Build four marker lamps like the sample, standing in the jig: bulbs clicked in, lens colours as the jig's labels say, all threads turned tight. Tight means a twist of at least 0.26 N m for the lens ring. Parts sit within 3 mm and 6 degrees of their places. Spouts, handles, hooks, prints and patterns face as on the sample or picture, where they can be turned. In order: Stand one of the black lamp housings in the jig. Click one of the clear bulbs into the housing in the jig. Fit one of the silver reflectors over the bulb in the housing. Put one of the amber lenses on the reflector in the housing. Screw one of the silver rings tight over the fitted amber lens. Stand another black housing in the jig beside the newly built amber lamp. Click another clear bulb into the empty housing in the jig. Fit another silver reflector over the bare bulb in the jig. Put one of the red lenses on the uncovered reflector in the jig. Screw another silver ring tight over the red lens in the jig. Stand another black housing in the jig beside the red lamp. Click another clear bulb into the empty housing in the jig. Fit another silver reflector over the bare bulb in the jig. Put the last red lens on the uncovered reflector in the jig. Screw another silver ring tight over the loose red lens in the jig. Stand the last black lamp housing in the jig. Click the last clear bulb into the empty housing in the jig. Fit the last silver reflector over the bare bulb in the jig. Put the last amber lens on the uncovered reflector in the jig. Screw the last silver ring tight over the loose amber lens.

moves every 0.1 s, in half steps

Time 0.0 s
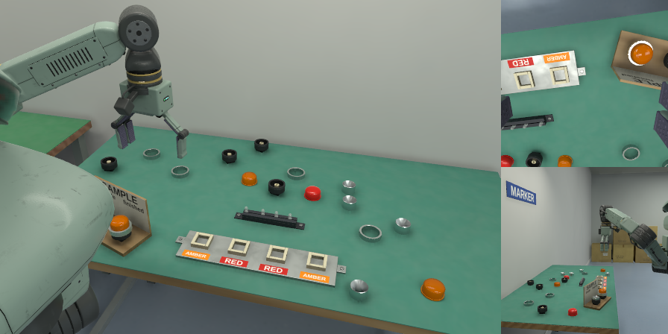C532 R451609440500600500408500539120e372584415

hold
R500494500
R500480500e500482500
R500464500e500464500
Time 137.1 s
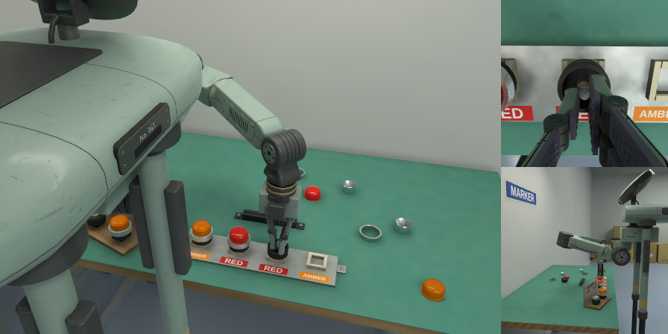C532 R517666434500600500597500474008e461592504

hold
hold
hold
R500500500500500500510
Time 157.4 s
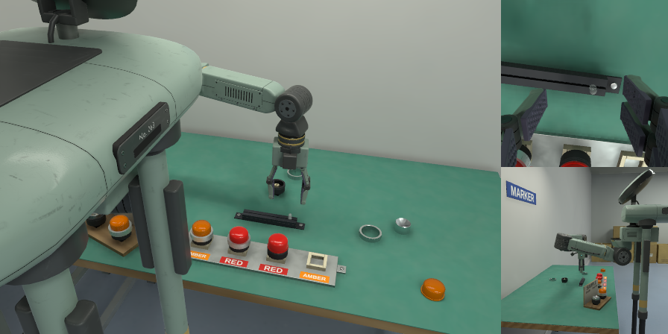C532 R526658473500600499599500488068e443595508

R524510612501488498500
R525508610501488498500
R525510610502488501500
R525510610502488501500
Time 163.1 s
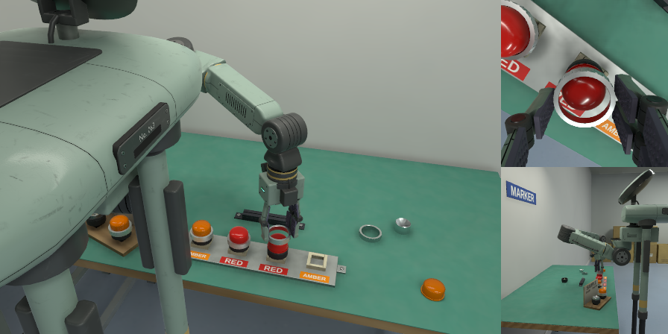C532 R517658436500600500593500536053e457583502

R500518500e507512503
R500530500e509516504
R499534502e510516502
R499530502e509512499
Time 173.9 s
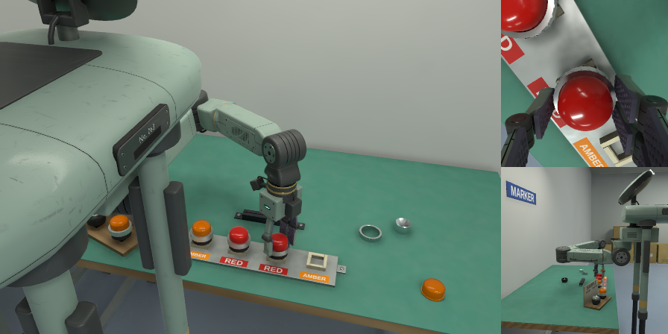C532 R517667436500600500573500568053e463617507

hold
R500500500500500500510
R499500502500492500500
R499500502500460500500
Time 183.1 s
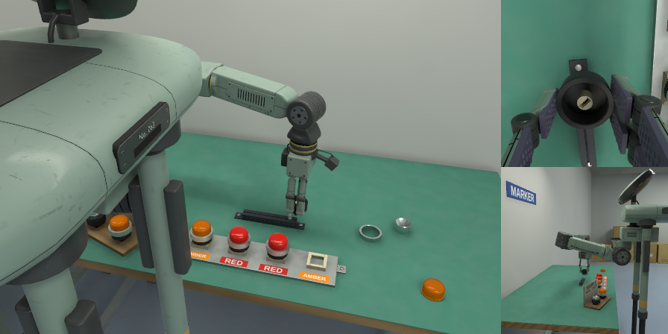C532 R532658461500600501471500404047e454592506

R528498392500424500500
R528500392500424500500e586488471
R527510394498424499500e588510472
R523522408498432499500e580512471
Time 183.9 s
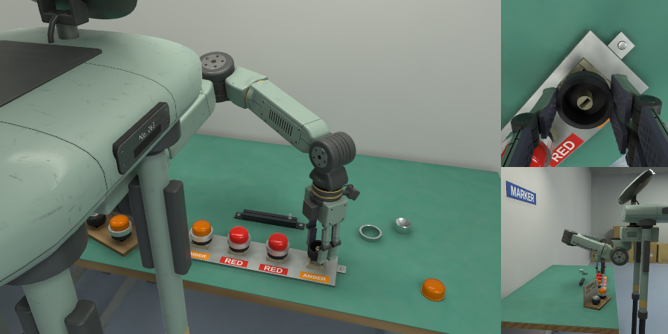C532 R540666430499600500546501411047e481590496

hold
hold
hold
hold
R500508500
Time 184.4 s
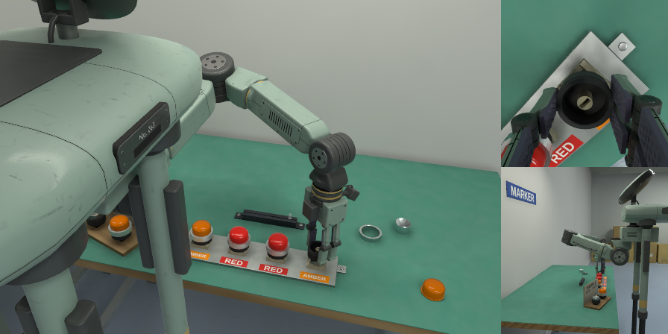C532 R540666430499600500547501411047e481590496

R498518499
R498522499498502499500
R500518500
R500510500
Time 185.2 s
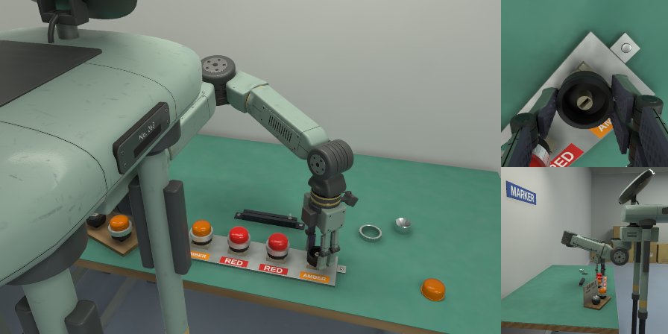C532 R540670430499600500546500411051e481592496

hold
hold
hold
hold
R500488500
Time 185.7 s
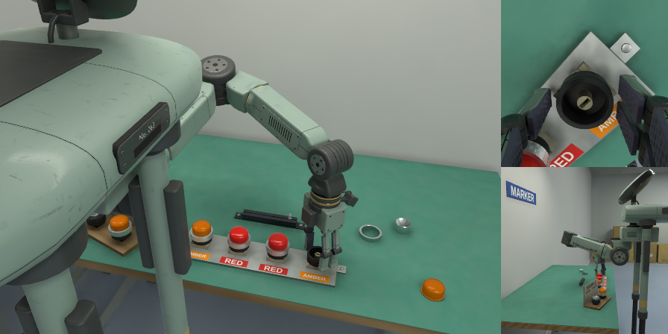C532 R540670430499600500546500411061e481592496

R500466500
R494452519500486500500
R481454551500460500500e445476518
R470468581500438500500e419506538
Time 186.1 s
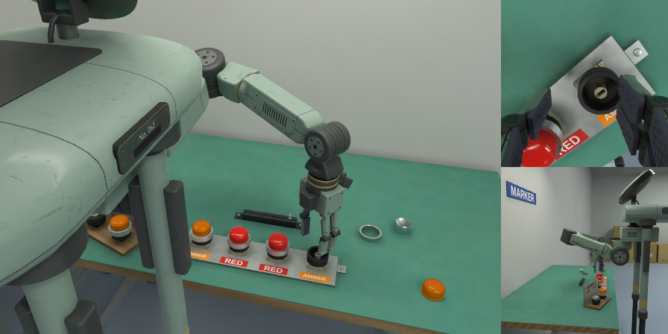C532 R537661436500600500561500421061e475588498

R465480600500428500500e405514540
R461490607500426500500e400506532
R461492607502426501500e403490520
R466500592502438501500
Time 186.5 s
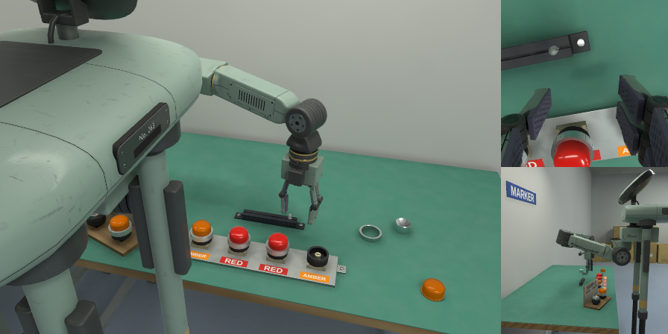C532 R530659457500600500592499461061e455589505

R474510572502460501500
R484514543502480501500
R494510519
R498502504500498500500
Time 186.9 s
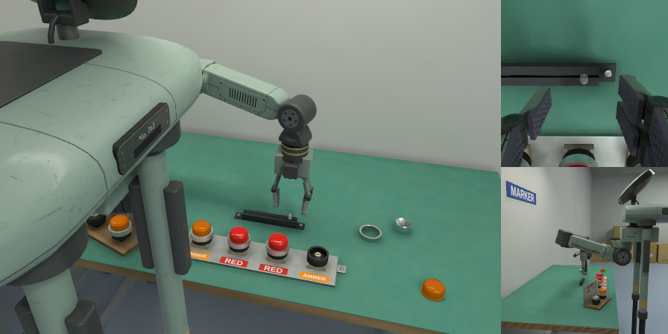C532 R527661465500600500597500474061e447589506

R500500500
hold
R500502500500502500460
R500506500
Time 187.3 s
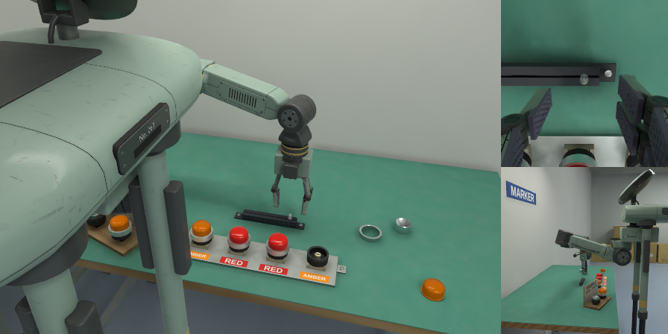C532 R527661465500600500596500474058e446589506

R500512500500500500500
R500518500
R501524498
R498528499
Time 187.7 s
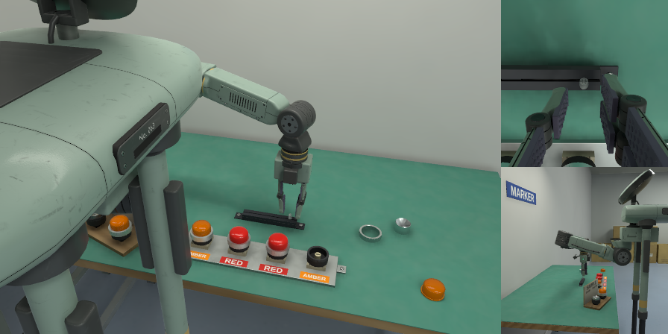C532 R527665465500600500597500474026e447591506

R498526499
R500524500
R500516500
R500508500
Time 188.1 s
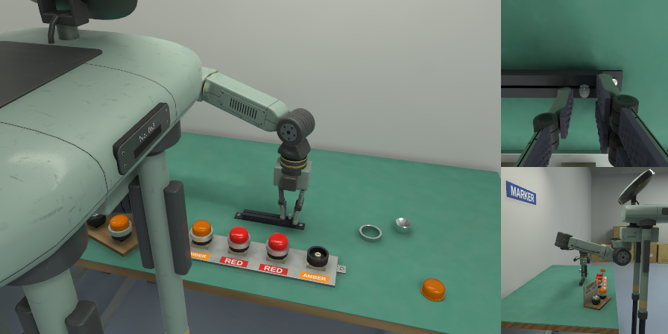C532 R527669465500600500597500474021e448593507

R500502500
hold
hold
R500500500500500500479
hold
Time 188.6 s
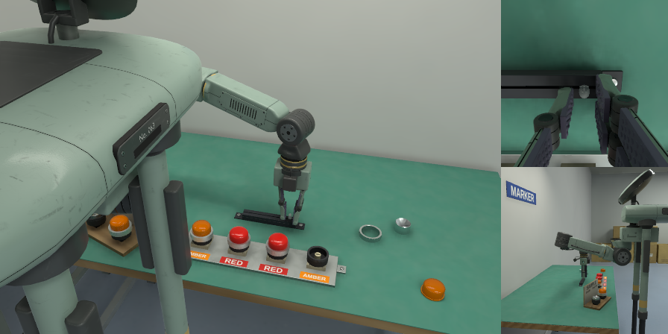C532 R527669465500600500597500474018e448593507

hold
hold
hold
hold
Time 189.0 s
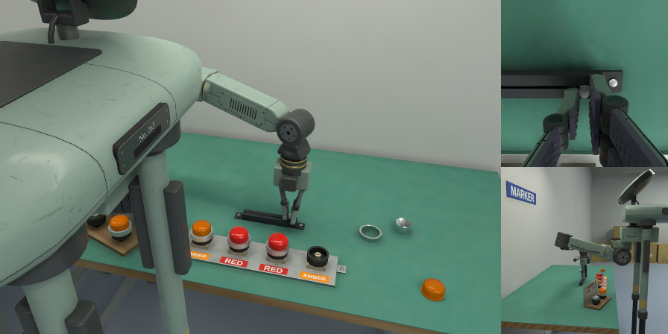C532 R527669465500600500597500474008e448593507

hold
hold
R500484500
R500456500
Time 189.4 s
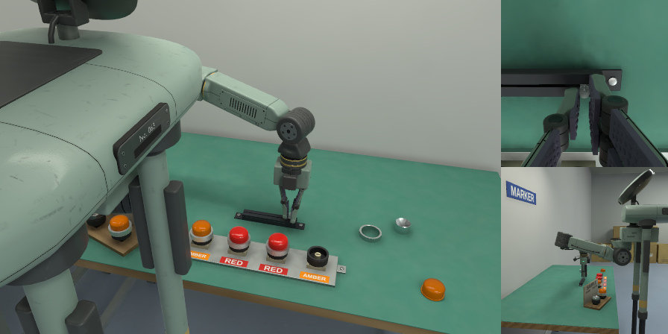C532 R527667465500600500597500474008e448593507

R506442485
R513452460
R522470433
R529484417
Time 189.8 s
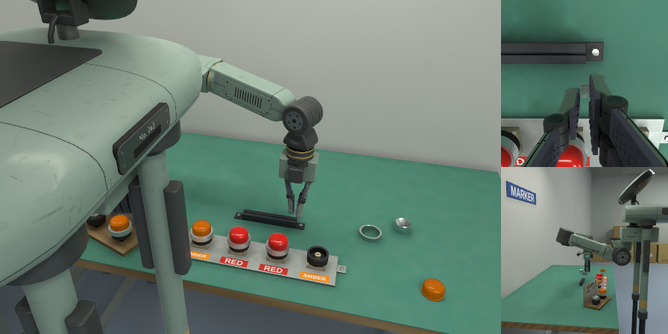C532 R530658456500600500597500474008e452587505

R531492407e584510485
R530496408e585530488
R531500411e587524480
R529504415
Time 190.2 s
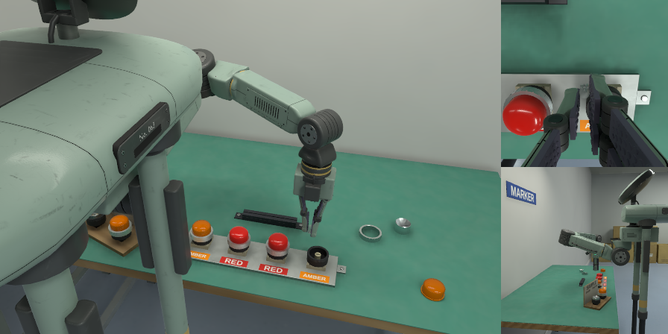C532 R536658437500600500597500474008e469590501

R524510428
R516518451
R510518472
hold
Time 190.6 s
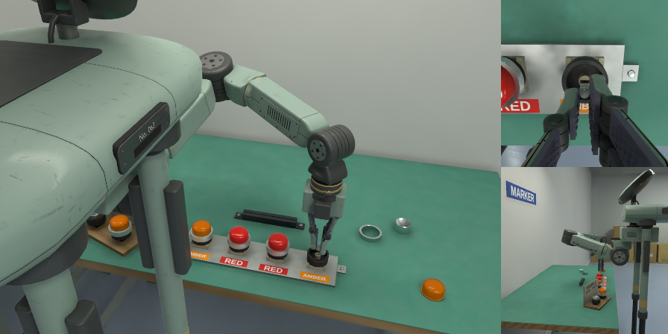C532 R539661428500600500597500474008e480590496

R501502498
hold
hold
hold
R500508500
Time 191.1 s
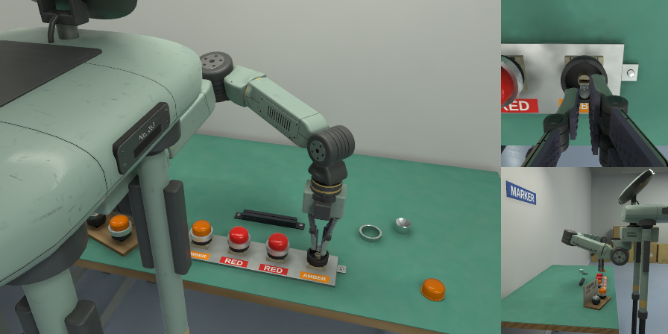C532 R539661428500600500597500474008e480590496

R500516500
R500520500
R500516500
R500514500
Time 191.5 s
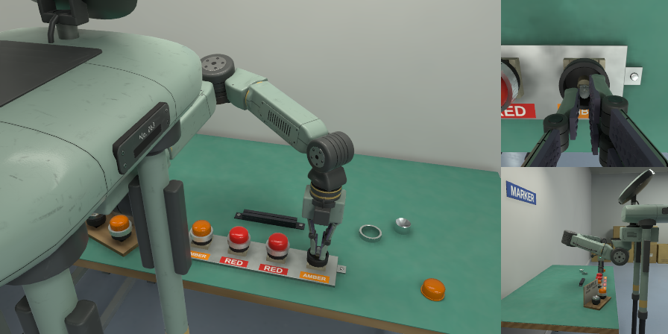C532 R539665428500600500597500474008e481591496

R500510500
R500506500
hold
hold
R500500500
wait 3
R500500500500500500510
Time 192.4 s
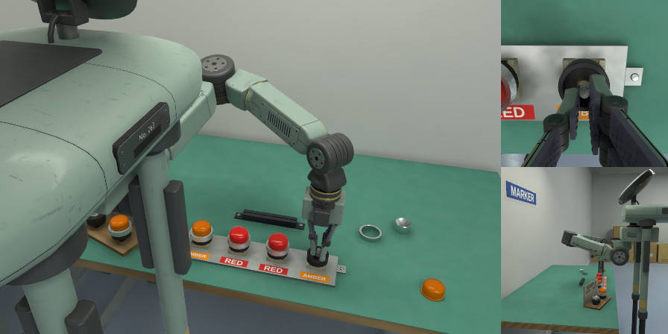C532 R539665428500600500597500474008e481592496

R500500500500500500508
hold
hold
R500494500
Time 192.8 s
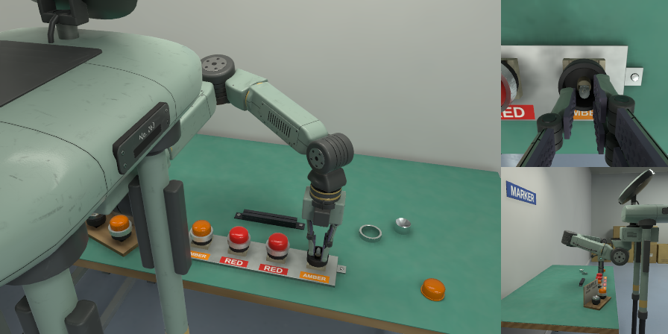C532 R539665428500600500597500474016e481592496

R500480500
R500470500
R500478500
hold
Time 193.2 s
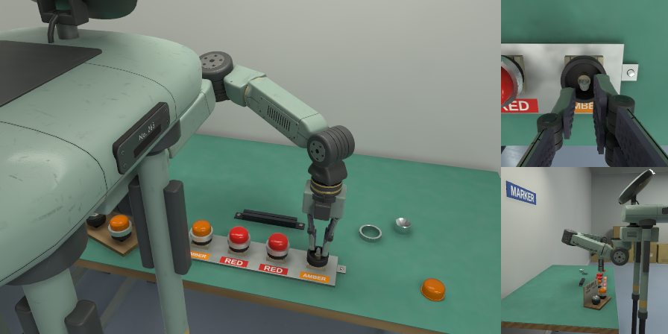C532 R539661428501600500597499474016e480589496

hold
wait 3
R501500503
hold
hold
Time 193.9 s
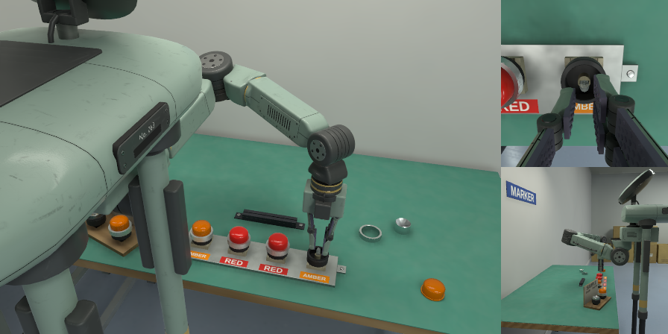C532 R539661428500600500597500474016e480590496

hold
R500500500500500500484
hold
hold
hold
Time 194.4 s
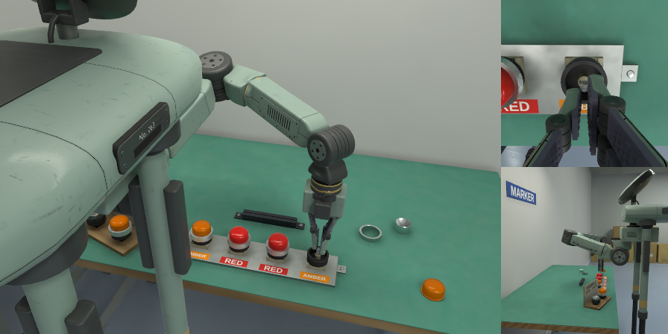C532 R539661428500600500597500474001e480590496

hold
hold
R498504499
R498508499
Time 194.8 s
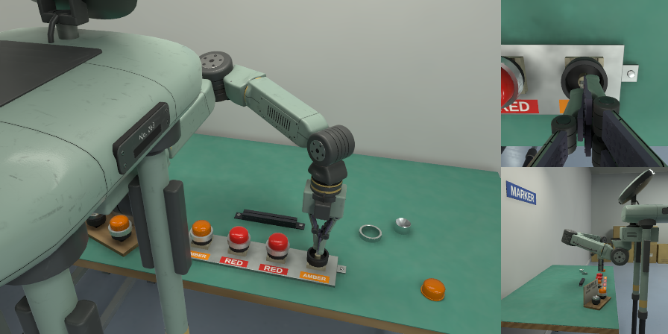C532 R539661428500600500597500474000e480590496

R500514500
R500520500
R500524500
R500528500
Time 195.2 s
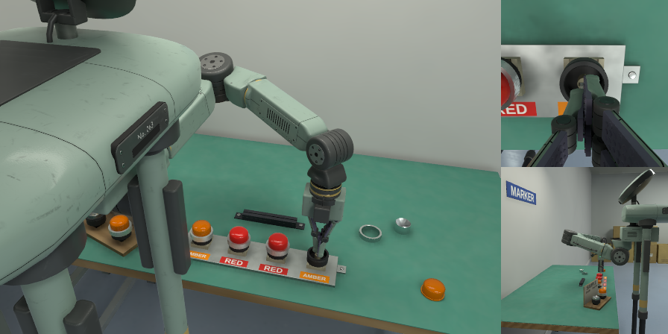C532 R539663428501600500597499474000e480590496

R499532502
R499534502
R499528502
R499508502
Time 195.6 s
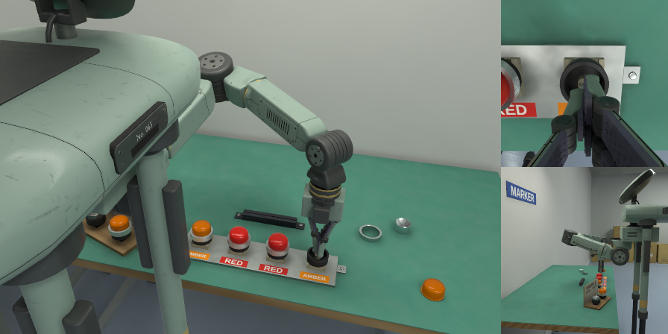C532 R539663428501600501597499474000e481590496

R499496502
R500494500
hold
hold
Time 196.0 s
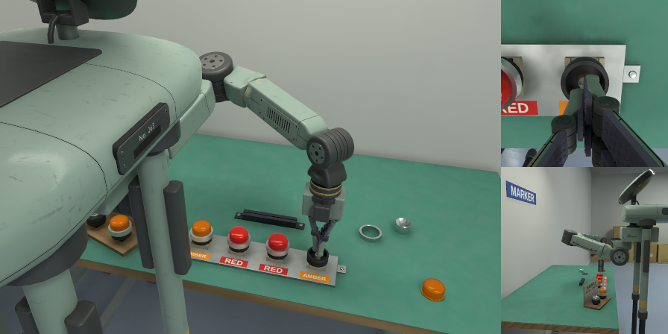C532 R539662428500600500597500474000e480590496

hold
R500498500500500500540
R500496500500500500540
R502496501500500500540
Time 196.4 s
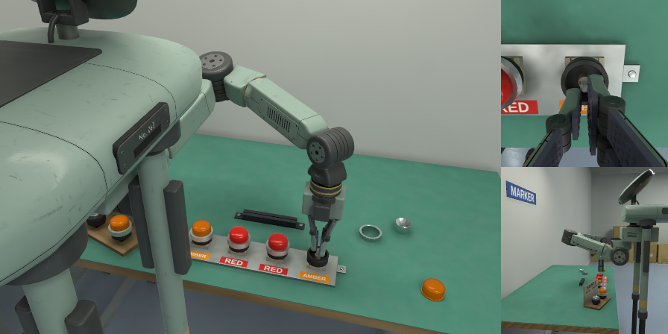C532 R539662428500600500597500474009e480590496

R500492500500500500540
R500478500500500500539
R506462502
R532464518
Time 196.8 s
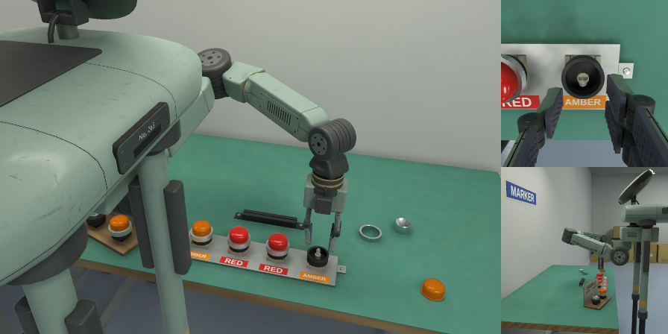C532 R540656428501600500597499474044e480588496

R560478534
R583494546
R593504552
R597510554
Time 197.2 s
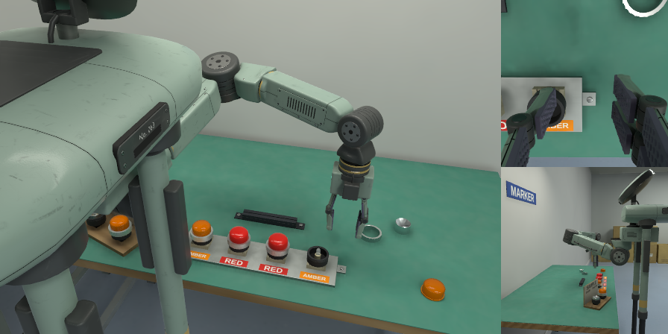C532 R557655438500600500597500474052e484589494

R599514554
R599514553
R597514554
R597512554
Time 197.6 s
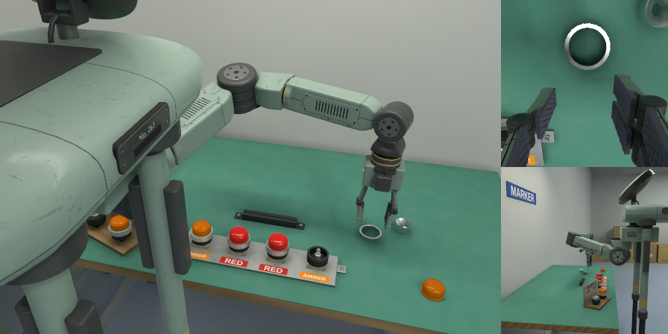C532 R577658449499600499597500474052e494594488

R599514554
R594518550
R588522548
R569528538
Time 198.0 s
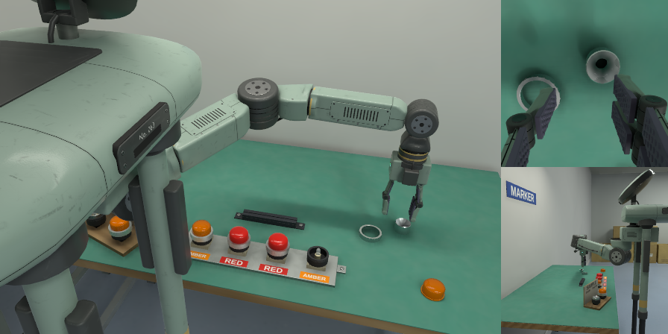C532 R595661459499600499597500474052e506600479

R546530524503500499500
R521522511
hold
hold
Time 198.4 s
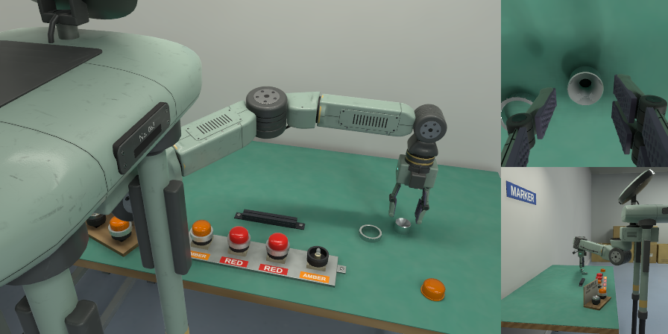C532 R599665461499600500597501474052e510603475

hold
R503514499
R503528499
R501532498
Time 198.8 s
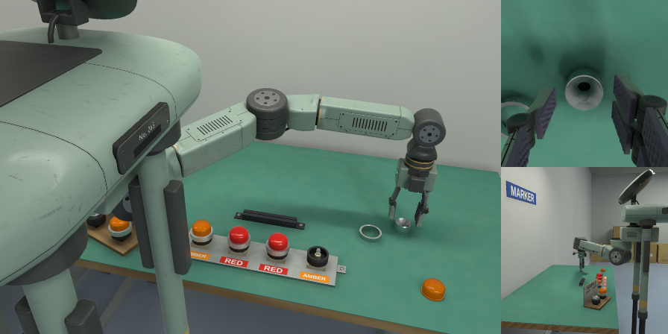C532 R600668461500600500597500474052e510604475

R499524497
R500512500
hold
hold
